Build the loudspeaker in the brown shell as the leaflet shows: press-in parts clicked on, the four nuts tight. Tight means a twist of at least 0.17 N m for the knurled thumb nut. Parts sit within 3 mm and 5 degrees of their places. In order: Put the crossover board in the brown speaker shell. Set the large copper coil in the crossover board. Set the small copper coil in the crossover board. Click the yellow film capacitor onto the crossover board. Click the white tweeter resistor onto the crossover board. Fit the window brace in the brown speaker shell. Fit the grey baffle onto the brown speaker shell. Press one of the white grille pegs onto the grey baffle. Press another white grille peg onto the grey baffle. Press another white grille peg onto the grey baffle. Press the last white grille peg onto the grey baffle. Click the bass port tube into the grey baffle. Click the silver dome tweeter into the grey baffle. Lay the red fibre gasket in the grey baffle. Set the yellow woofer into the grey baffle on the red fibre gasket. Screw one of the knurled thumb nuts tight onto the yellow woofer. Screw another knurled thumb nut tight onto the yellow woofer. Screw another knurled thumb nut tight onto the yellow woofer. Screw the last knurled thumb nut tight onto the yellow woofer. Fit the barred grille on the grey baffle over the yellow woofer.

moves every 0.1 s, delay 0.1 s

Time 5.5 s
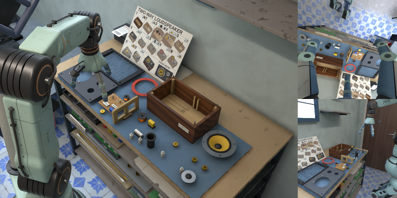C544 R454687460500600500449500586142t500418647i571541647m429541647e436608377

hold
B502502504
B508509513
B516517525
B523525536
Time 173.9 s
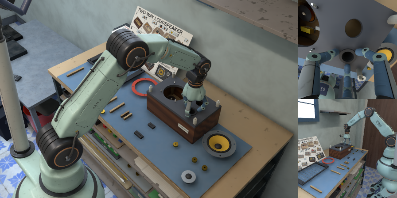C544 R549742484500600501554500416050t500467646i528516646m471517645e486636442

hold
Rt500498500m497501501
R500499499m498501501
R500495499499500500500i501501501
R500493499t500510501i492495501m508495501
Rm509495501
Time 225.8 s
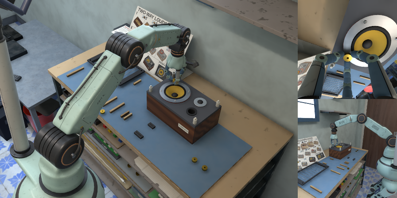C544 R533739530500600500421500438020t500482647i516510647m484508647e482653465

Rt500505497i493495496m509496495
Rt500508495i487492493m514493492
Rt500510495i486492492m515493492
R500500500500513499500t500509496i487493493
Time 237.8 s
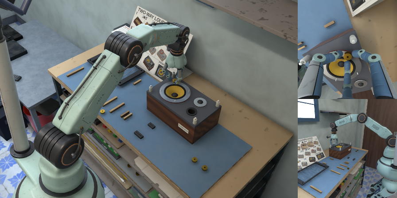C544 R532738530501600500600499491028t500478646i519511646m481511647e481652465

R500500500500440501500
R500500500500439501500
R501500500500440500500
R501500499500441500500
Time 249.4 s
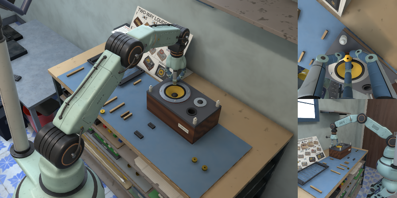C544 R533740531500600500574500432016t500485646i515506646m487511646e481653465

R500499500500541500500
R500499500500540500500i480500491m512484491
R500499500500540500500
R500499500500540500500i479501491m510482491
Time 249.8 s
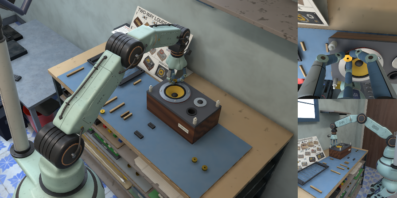C544 R533740531500600500522500402017t500485646i516505646m488513646e482654466

R500499500500541500500
R500499500500541499500m509480491
R499500501500532500500
R499500501500516500500i482501492m510481491
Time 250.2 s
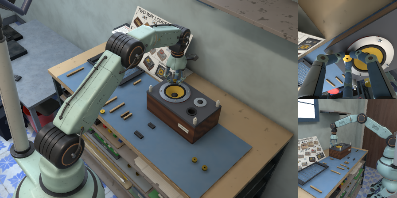C544 R533740530500600500465500406016t500485646i514506646m486511646e482653465

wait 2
Rt500508496i487498494m510489493
Rt500503499i495501498m503495498
Rt500499500i501501500m499500500
Rt500497500i502502500m497501500
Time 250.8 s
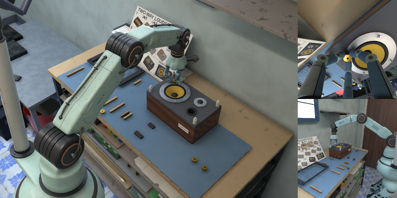C544 R533740531500600500458500409017t500485646i516505646m487512646e482653465

Rt500495500i502503500m496501500
hold
Rt500498500i501502500
hold
R500497500
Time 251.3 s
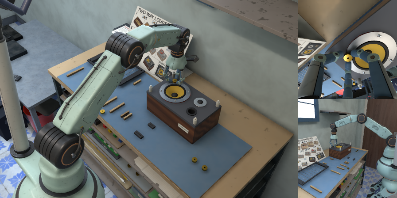C544 R533740531500600500457500410025t500480646i519508646m483513646e482653465

R500485500t500499500i500502500m499499500
R500473499t500495500i503504500m496500500
R501468496500495500500m495500500
R502471491500488500500t500496500
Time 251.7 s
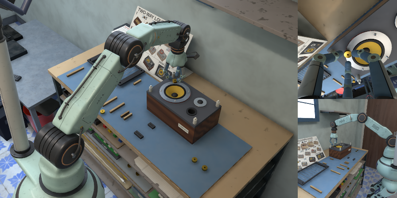C544 R533734531500600500457500410028t500478646i519510646m481513646e481651464

R504482483500479500500
R505492476500470500500
R505499473499465500500
R505501472499464500500i501501500
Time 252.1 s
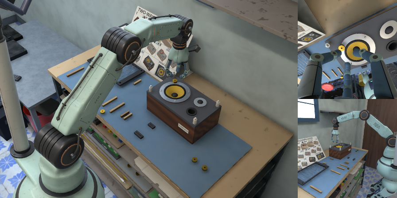C544 R534725524500600500486501401035t500475646i522512646m478513646e480644459

R505502473500465500500
R505502472500464500500
R506502472500464500500
R506502472500464500500
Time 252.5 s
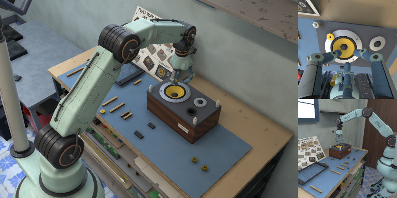C544 R536726512501600500539500408036t500474646i523513646m478513646e479638452

R505502472499463500500
R505502472499464500500
R505502472500464500500
R506502472500463501500
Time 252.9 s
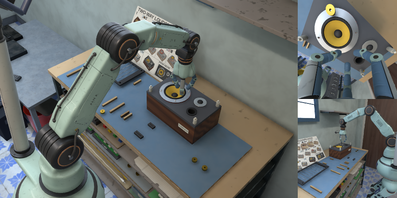C544 R539727500501600500581499441036t500474646i523513646m478513646e479633446

R506502473499464500500
R506502472499464500500
R505502472500464500500
R505502472500463500500
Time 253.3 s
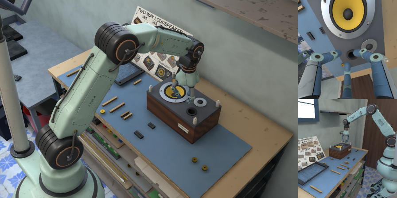C544 R541728488500600500600500491036t500474646i523513646m478513646e478630440

R505502472500463500500
R505502472499463500500
R506502472499464500500
R505502472500464500500
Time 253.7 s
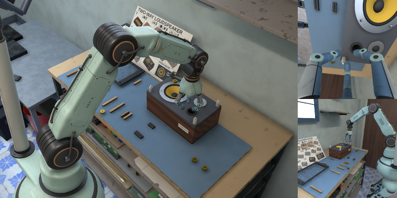C544 R543729475500600500590500544036t500474646i523513646m478513646e478627435

R505502472500464500500
R505502472499464500500
R505502473499464500500
R506502472500464500500
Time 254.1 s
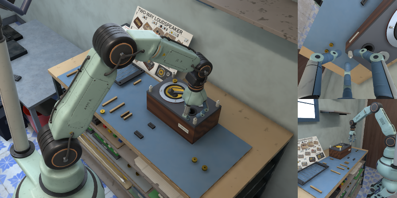C544 R546730463500600500554500584036t500474646i523513646m478513646e478625430

R506503472500463500500
R505504472500463500500
R505507474499466500500
R504512476499468500500
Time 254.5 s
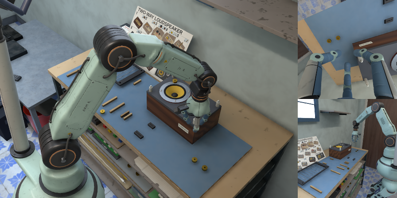C544 R548731451500600501503499600036t500474646i523513646m478513646e479624426

R504517479500472500500
R503521482500477500500
R502529487500484499500
R501536492500489499500
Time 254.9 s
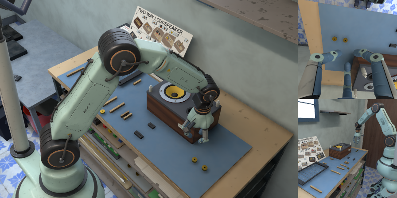C544 R550738442500600500462500593036t500474646i523513646m478513646e482625423

R500542496499495500500
R500543499
R500542500
R499537500
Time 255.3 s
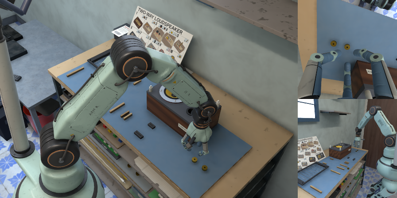C544 R550756440500600500453500588036t500474646i523513646m478513646e491632425

R499524500
R499511500
R500504500
hold
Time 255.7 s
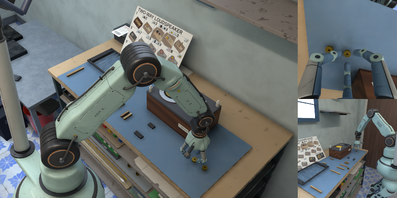C544 R550767440500600500453500588036t500474646i523513646m478513646e496638427

hold
hold
R501504501
R502508501
R502510501501499500500
